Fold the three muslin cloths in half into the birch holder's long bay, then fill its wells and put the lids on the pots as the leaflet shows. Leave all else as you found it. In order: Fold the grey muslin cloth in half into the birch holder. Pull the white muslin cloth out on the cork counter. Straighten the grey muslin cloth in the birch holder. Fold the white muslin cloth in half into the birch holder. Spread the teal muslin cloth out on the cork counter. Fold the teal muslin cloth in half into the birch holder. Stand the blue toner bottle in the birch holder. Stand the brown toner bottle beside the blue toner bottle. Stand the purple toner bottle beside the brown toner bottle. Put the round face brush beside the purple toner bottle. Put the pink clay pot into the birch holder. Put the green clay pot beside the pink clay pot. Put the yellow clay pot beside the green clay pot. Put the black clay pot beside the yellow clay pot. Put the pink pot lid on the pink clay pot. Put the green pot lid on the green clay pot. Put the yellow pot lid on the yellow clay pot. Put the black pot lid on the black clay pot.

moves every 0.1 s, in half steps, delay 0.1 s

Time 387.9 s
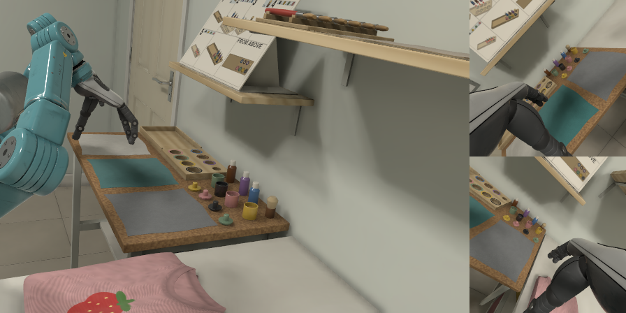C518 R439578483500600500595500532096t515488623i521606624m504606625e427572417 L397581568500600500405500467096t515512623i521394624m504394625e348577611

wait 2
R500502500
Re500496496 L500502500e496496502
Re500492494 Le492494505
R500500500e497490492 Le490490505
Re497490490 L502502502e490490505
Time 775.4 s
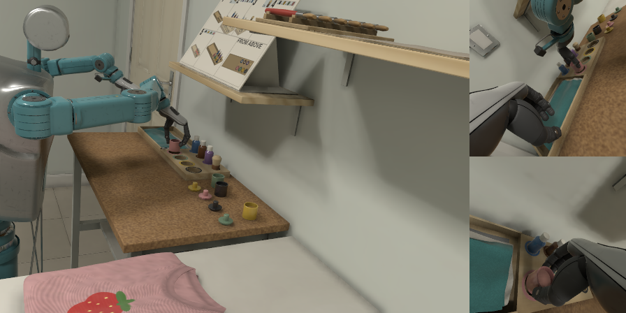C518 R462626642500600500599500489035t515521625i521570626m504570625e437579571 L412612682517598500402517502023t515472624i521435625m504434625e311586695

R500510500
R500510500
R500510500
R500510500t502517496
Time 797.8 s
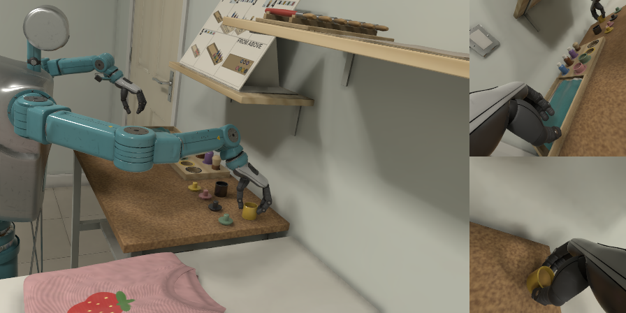C518 R533633536500600500599500489038t515518625i521571626m504571625e455584487 L412612682517598500402517502023t515472624i521435625m504434625e311586695

Rt502518496i499493498m500498499
Ri500491498m500496499
Rt501516497i500489498m500494499
hold
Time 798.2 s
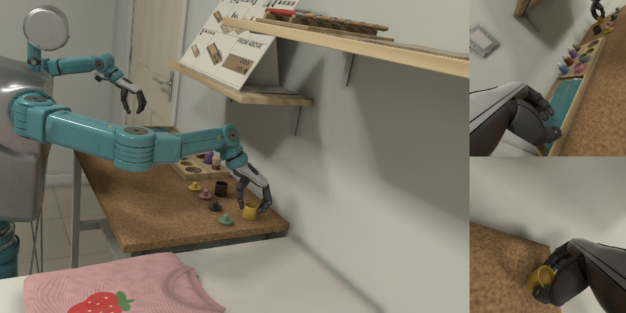C518 R533633536500600500599500489035t515522624i521572625m504573625e455584487 L412612682517598500402517502023t515472624i521435625m504434625e311586695

hold
hold
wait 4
R500488500
R500472500
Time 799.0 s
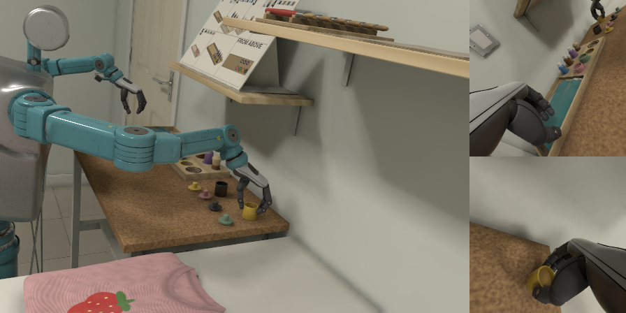C518 R533633536500600500599500489035t515522624i522572626m504572625e455584487 L412612682517598500402517502023t515472624i521435625m504434625e311586695

R498454502500500498500
R492444505
R478450524
R463464547
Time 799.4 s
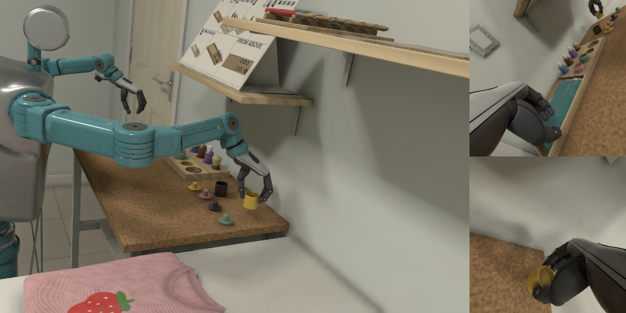C518 R531622538501600500599499489035t515522624i522572626m504572625e455581487 L412611682517598500402517502023t515472624i521435625m504434625e311586695

R453480566e505484518
R445492574
R442500577
R444502576
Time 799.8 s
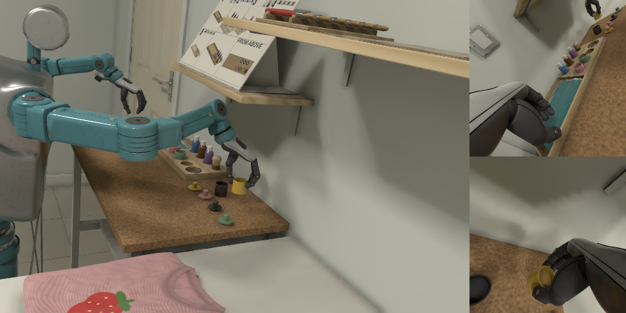C518 R521620550501600500599499489035t515522624i522572626m504572625e456579490 L412611682517598500402517502023t515472624i521435625m504434625e311586695

R445500574
R443500574e511492543
R443500574
R443500574
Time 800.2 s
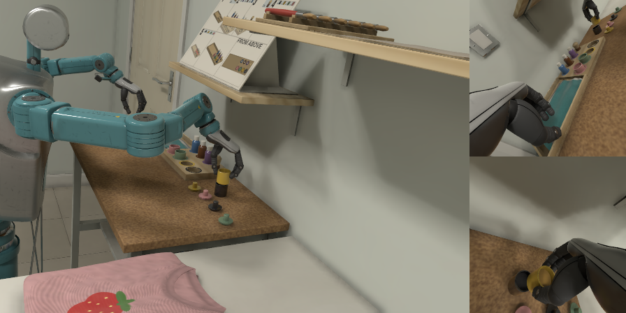C518 R509620566501600500599499489035t515522624i522572626m504572625e459579499 L412611682517598500402517502023t515472624i521435625m504434625e311586695

R443500574
R444500576
R444502576e505492566
R446504576
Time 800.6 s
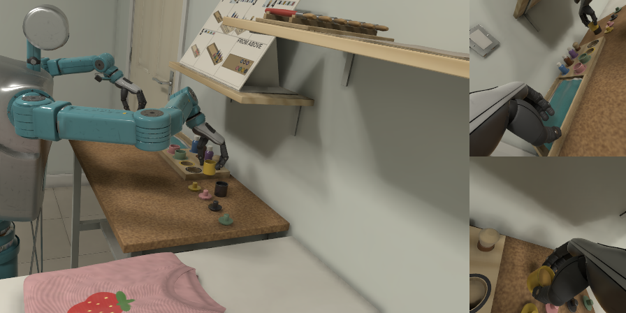C518 R495620584501600500599499489035t515522624i522572626m504572625e461578514 L412612682517598500402517502023t515472624i521435625m504434625e311586695

R450504578
R452506580
R452508580
R454510580e484500579
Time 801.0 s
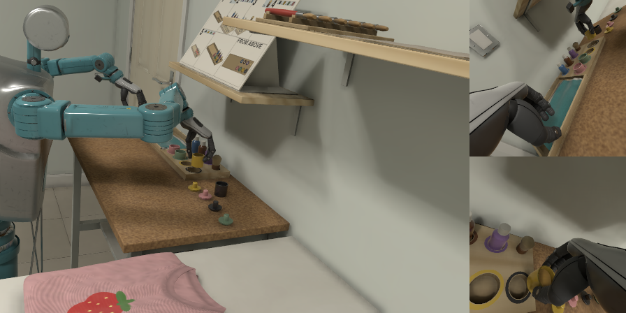C518 R486621599500600500599500489035t515522624i522572626m504572625e460578526 L412611682517598500402517502023t515472624i521435625m504434625e311586695

R461514569e483500569
R468516557500498500500
R477516542t500516496
R484512529
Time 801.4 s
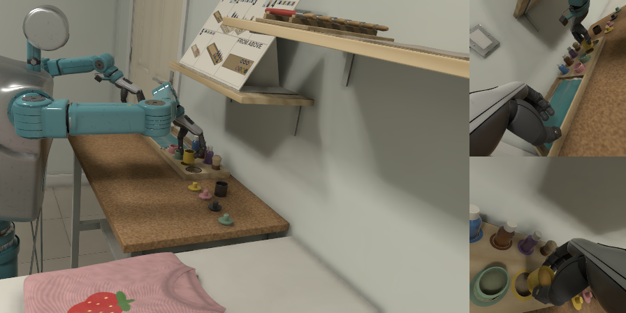C518 R478625613500600499599500490035t515522624i522572626m504572625e456579543 L412612682517598500402517502023t515472624i521435625m504434625e311586695

R491508515
hold
hold
hold
hold
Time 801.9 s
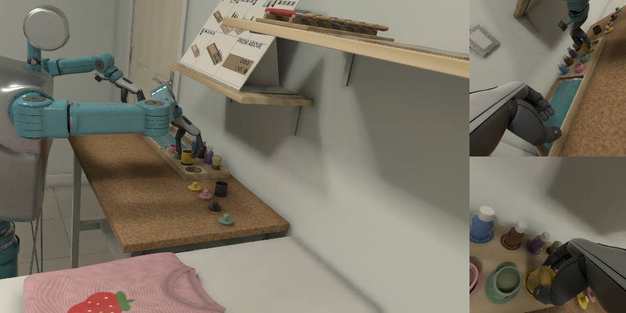C518 R477626615500600500599500490035t514522624i522572626m504572625e455580545 L412612682517598500402517502023t515472624i521435625m504434625e311586695

R502502500
R502506500
R502508500
R500510500
R500510500
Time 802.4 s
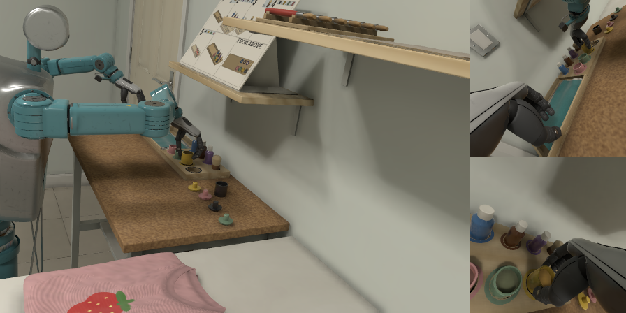C518 R477627615500600500599500490035t514522624i522572626m504572625e455580544 L412612682517598500402517502023t515472624i521435625m504434625e311586695

R500510500
R500510500
R500512500
R500512500
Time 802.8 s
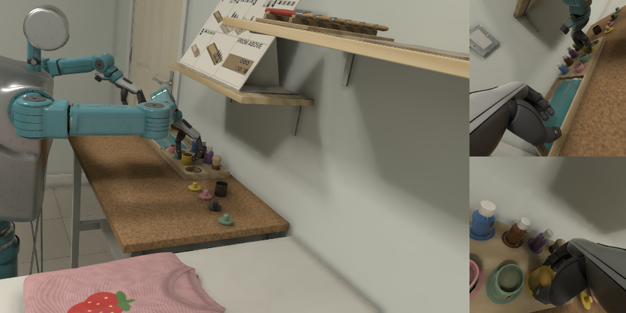C518 R477629615500600500599500490035t514522624i522572626m504572625e455582544 L412612682517598500402517502023t515472624i521435625m504434625e311586695

R500510500
R500510500
hold
R500506498
